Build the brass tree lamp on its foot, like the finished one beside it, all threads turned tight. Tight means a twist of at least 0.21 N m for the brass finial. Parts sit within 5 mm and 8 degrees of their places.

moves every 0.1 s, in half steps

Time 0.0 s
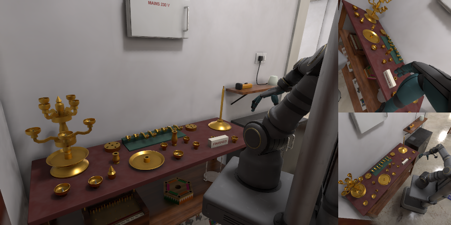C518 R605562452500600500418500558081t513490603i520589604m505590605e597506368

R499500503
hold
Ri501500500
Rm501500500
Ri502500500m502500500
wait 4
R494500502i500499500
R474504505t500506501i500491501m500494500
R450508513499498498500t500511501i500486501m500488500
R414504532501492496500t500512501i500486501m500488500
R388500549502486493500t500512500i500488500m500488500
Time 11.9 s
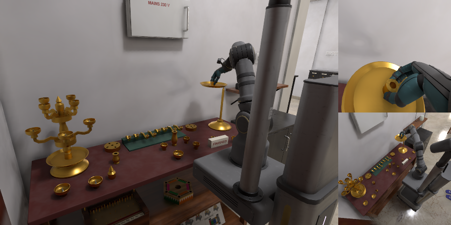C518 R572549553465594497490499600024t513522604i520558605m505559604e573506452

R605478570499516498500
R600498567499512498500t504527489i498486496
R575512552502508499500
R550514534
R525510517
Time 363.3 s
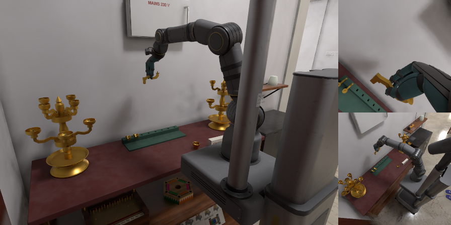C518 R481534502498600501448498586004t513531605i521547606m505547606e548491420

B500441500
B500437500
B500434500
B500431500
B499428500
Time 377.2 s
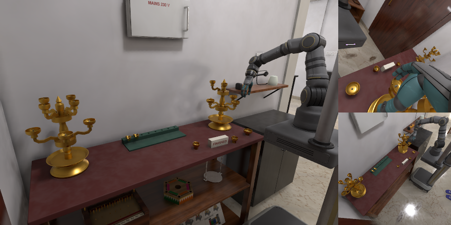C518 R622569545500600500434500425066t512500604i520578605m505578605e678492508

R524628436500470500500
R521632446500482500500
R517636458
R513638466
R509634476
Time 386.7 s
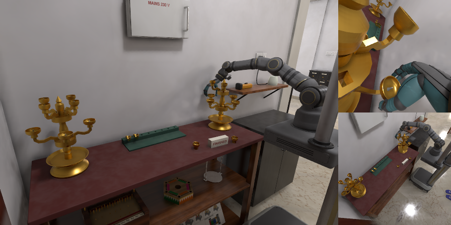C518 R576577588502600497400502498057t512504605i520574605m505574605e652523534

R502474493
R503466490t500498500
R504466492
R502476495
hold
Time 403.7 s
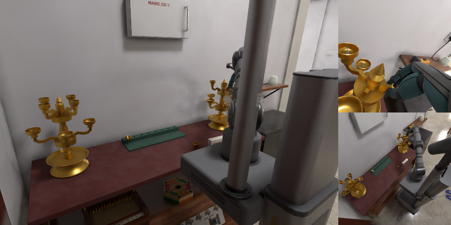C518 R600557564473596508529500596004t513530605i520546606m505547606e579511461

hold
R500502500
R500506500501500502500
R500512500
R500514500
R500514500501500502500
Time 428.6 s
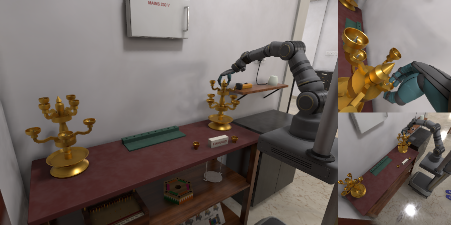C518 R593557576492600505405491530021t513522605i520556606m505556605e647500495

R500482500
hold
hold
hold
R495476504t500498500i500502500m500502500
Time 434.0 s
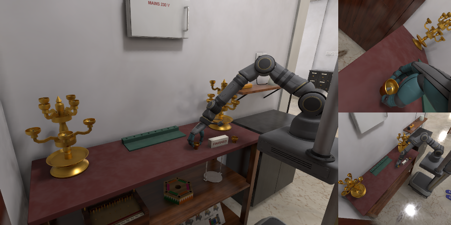C518 R539621487500600500409500459033t513516605i520562605m505562606e617518493

Rt500500499i500497500m501500500
Rt500506499m500498499
Rt501511497i499496499m500496498
Rt501516497i499494499m500493498
R503496501m500494498
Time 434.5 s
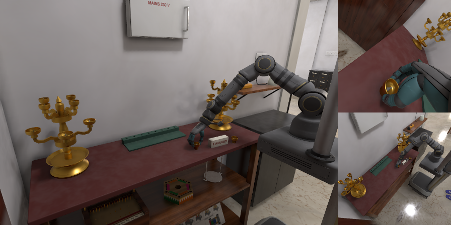C518 R539621488500600500409500459031t513517604i520561606m505561605e617518493

R503488501i499493498m500493498
R501478502i499492498
R501472502
R501472502
R503478501
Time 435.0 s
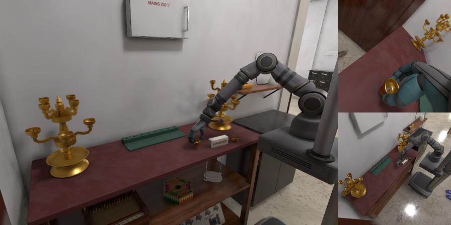C518 R539617488500600500409500459031t513518604i520561605m505561605e618516492

hold
hold
hold
hold
R506478506500502500500
R515456514
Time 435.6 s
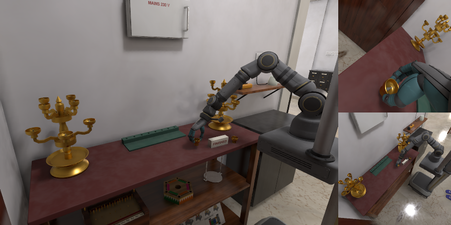C518 R540614488500600500409500460031t513518604i520561605m505561605e618514491

R537430534
R561416553
R579412568e573436485
R590414575498500501500e576440482
R597420578e574448481
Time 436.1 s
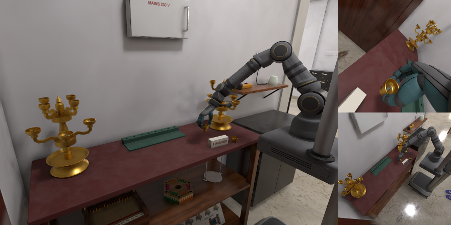C518 R553597500499600500408499460031t513518604i520561605m505561605e631502489

R600424580499498503500e571456479
R602426579
R603428578
R604426574500500500500
R607424571500502500500
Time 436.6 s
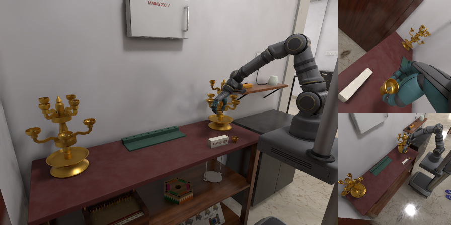C518 R575582516498600500409498460031t513517604i520561605m505561605e645494483

R606422567500506500500
R606420567498508501500
R604418568498510501500
R600414569498510501500
R594414575500512500500
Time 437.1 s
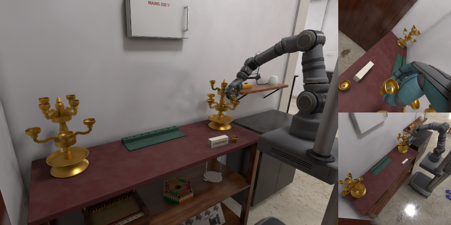C518 R596564530497600500406497466031t513517604i520561605m505561605e653490477

R582414584500512500500
R566418598500512500500
R550422608498510501500
R531434614501508502500
R518448612500506500500
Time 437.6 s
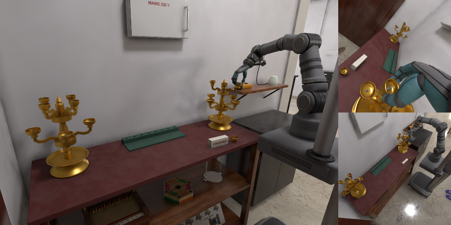C518 R608548551496600500404496473031t513517604i520561605m505561605e655493484

R506470591
R499488564
R497498535
hold
hold
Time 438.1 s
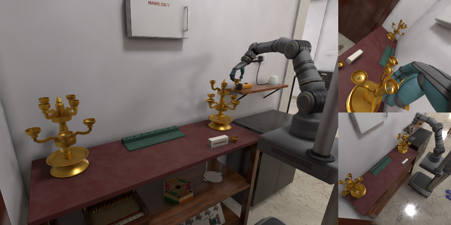C518 R608546562496600500404496474031t513517604i520561605m505561605e653499496

R500500500501500502500
hold
hold
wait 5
R496504501
R494510502501500497500
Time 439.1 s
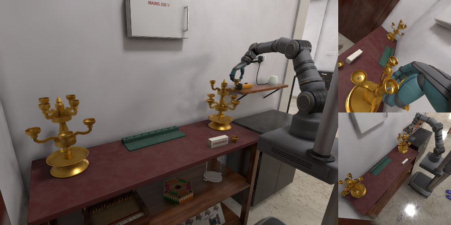C518 R608546562496600500404496474031t513517604i520561605m505561605e653499496

R494514502
R498516501
R500516500t502514497
R500514500
R500510500
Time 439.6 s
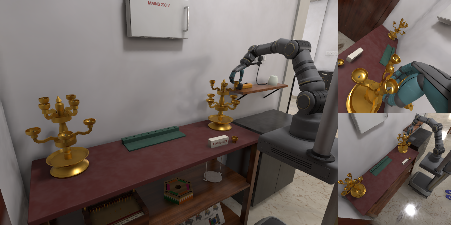C518 R607550562497600501404497474031t513517604i520561605m505561605e653500496

hold
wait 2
Rt501507499i500496499m500497499
Rt500501500i500499500m500499500
Rt500499500i500501500m500501500
Rt500499500i500502500m500502500
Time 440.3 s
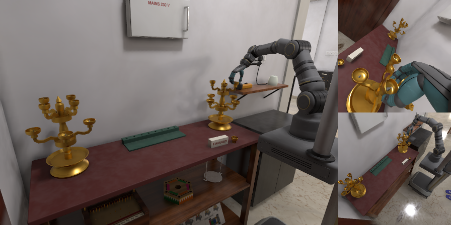C518 R607550562497600501404497474033t514516605i520561605m505561605e653500496

Rt500498500i500503500m500503500
Rt500498500i500503500m500503500
Rt500496500i500504500m500504500
hold
hold
Rt499499500
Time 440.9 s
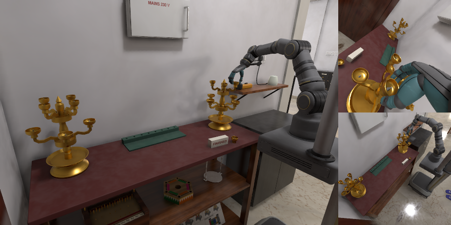C518 R607550562497600501404497474042t513511605i520567605m505566605e653500496

R502496493t499497500i500503500m500503500
R504488480
R506480468t500498500m500503500
R506478464
R505482471
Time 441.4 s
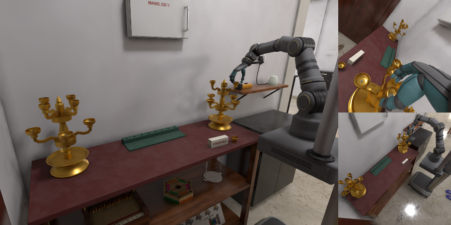C518 R608547557497600501404497474048t513509605i520569605m505569605e654497492

hold
hold
hold
hold
R505498477t500498500i500502500m500502500
R508498455497502497500
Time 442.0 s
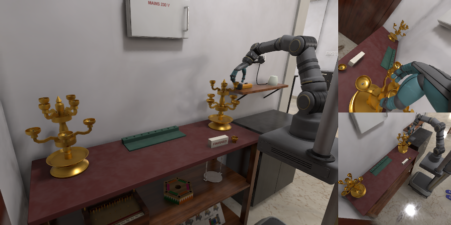C518 R608546555497600501404497474048t513509605i520570605m505570605e654495489

R509512433486516484500i500502500
R506530426470530468500
R506550420461542456500
R507562415461548448500
R507570411464552445500
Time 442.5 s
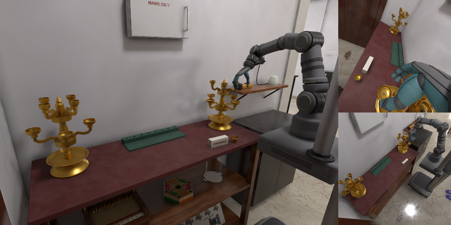C518 R611553538516597480401515493051t513507605i520571605m505571605e654491480

R509572410470554443500
R509572410476556443500
R510570412484556442500
R509570416490558442500
R508570421499558441500
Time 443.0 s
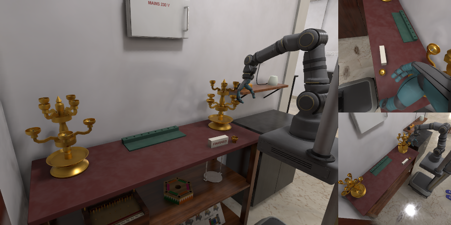C518 R613568518540579453421555525051t513507605i520571605m505571605e653489473

R509570427506560443500
R506568432514560444500
R502568440523560445500
R499568449531560449500
R497568461539558455500
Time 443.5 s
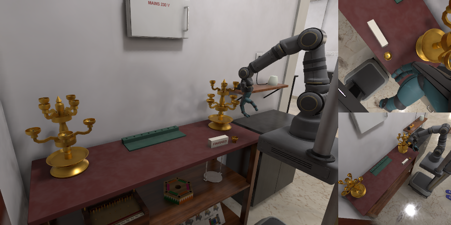C518 R614583503546566441467575558051t513507605i520571605m505571605e650489470

R492566471548556460500
R485564482555554468500
R478564493562552476500
R468560507568550487500
R461558516573546496500
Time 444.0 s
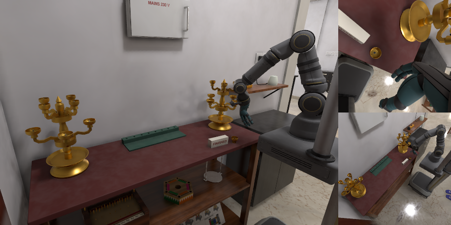C518 R611597500541578452511548587051t513507605i520571605m505571605e641492473

R451552523575542510500
R444552528573536521500
R442552529565530528500
R447554525553524530500
R464552517535514522500
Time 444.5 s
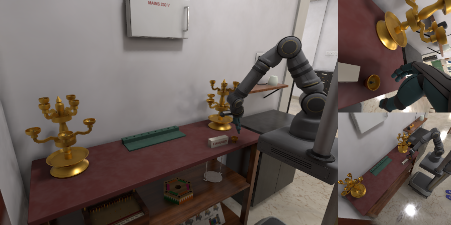C518 R599609506522597487532505595051t513507605i520571605m505571605e627498473

R482546510
R495532504
hold
R501504502
hold
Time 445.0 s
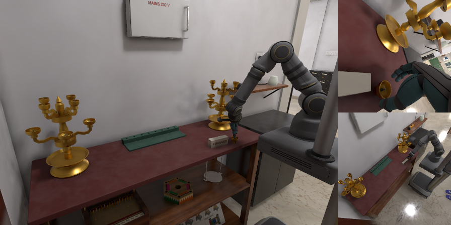C518 R596615507517598494534499594051t513507605i520571605m505571605e621502473

hold
hold
R501512502
R501524502499500503500t500502500i500498500m500498500
R501530502t500503500
R502526499t500502500
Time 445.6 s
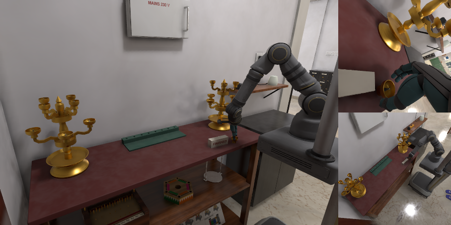C518 R596619507516599494535500594048t513509605i520570605m505570605e619503474

R502516499t500504500i500498500m500498500
Rt500500499i500499500m500499500
R501502502t500500499
Rt500502500i500497500m500498500
Rt500505500i500495500m500495500
Ri500495500
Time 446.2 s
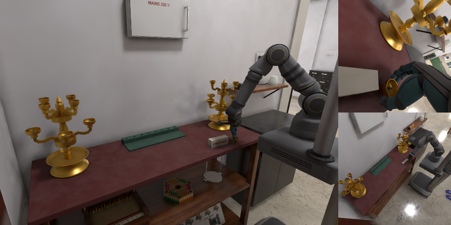C518 R596621507516599494534500594042t513512604i520567605m505567605e618505474

Rt500504500i500495500m500495500
Rt500504500i500495500m500495500
Ri500495500m500495500
Rt500504500i500495500m500495500
Rt500502500i500499500m500499500
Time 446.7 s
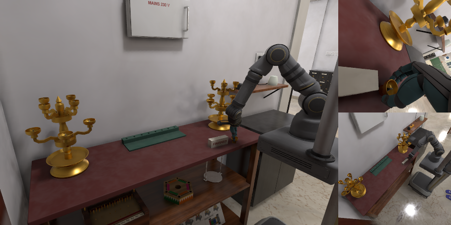C518 R596621507516599494534500594033t513515605i520560606m505561606e618505474

Rt500508499i499498499m500498499
Rt501513498i499496499m500495498
R503498501t501514497i499495499
R503488501t501514497i499493499m500492498
R503478501i499492499
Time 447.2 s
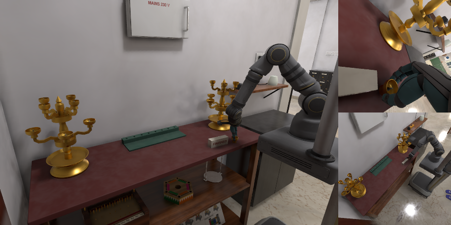C518 R596620507516599494534500594031t513518604i520561605m505561605e618504474

R501472502
R501472502
hold
R500490500
hold
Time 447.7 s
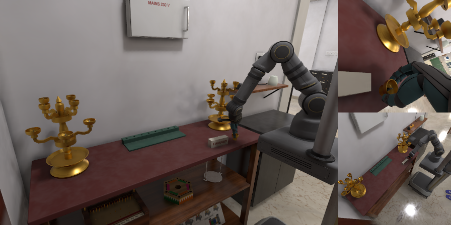C518 R596616507516599494534500594030t513517604i520560606m505561605e621502473

hold
R501498502
hold
R501486504
R501466504
R503434508500496500500
R503402516500492500500
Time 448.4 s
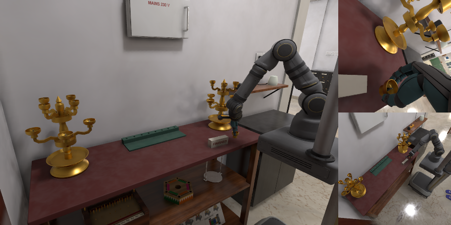C518 R596611508516599494534500594030t513517604i520560606m505561605e625499472

R503378527500488500500
R505368539498486501500
R506368549498482501500
R508370561498482501500
R509374569500480500500
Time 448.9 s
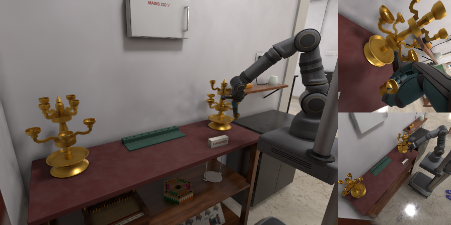C518 R597584516515599495523501597030t513517604i520560606m505561605e643490466

R510378577500480500500
R509382581501478502500
R509386586501476502500
R507388588501474502500t499513497i500493498
R508390590500474500500
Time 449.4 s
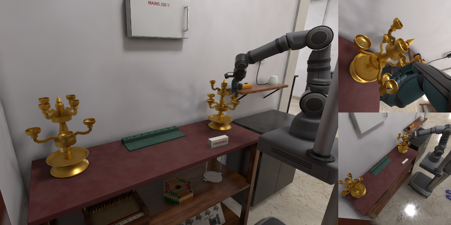C518 R599559533515599497507501600030t513517604i520560606m506561605e653488463

R506394595498474501500
R503398601498474501500
R499410608499472503500
R495426618501472502500
R487452627501472502500t502514497i499495499
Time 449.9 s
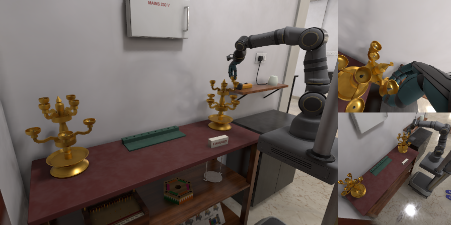C518 R599539554514599499488503599030t512517604i521559605m506561605e649489469

R481482634501474502500
R478512631501476502500
R476538620500480500500
R480548594500486500500
R486548562
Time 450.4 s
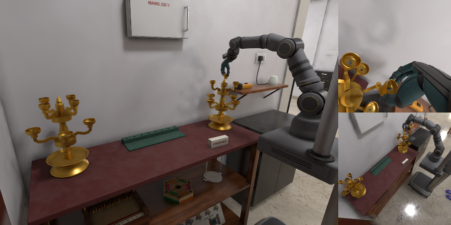C518 R595541580514599500472504596030t513517604i521559605m506561605e638499489

R492536532501496502500
hold
hold
R500502500
hold
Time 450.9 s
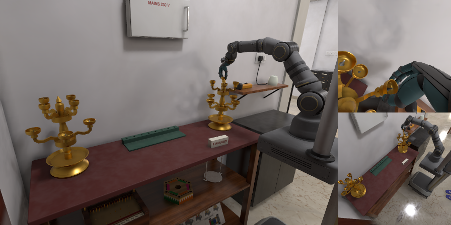C518 R594545584513599501471503596030t513517604i521559605m506561605e637501492

hold
R501504497502500499500
R502510495504500499500
R502514495
R501516497
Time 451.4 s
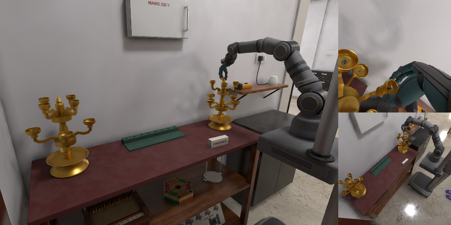C518 R594547584514599502471502596030t513517604i521559605m506561605e637500491

R500516500
R501516502
hold
hold
hold
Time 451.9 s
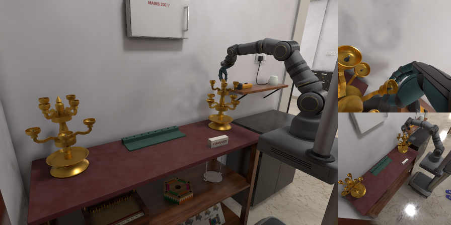C518 R594550584514599503471502596030t513517604i521559605m506561605e637500491

R502500499
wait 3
Rt501507499i499497500m500496499
Rt500499500i500499500m500499500
Ri500501500m500501500
Rt500498500i500502500m500502500
Rt500498500i500503500m500503500
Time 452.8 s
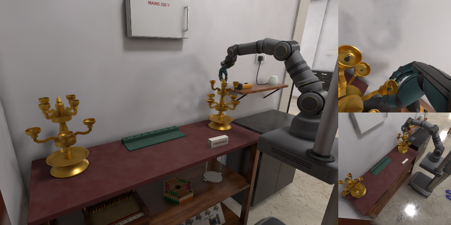C518 R594550583514599503471502596034t513515604i521561605m506563606e637500490

Rt500498500i500503500m500503500
Rt500496500i500505500m500504500
Rt500498500
hold
Ri499501500
R501494502t500497500i499503500m500503500
